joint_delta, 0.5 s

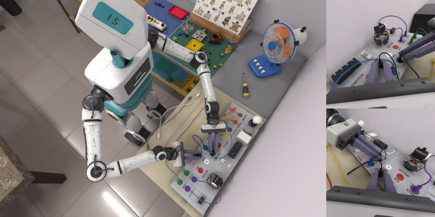R joints 71 52 -94 105 -145 26 47, 598 -126 53, 67 48 -57, 58 -81 0, 18. L joints 68 20 -82 69 -99 29 -12, 659 -55 53, 47 -67 -57, -81 -58 1, 18. Torso joints 328. Base. Camera 564 -332 1096, -26 31 -91, 84 54 -6

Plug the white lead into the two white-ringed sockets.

R616537423553627528398500 L560559495598490586547500 T499
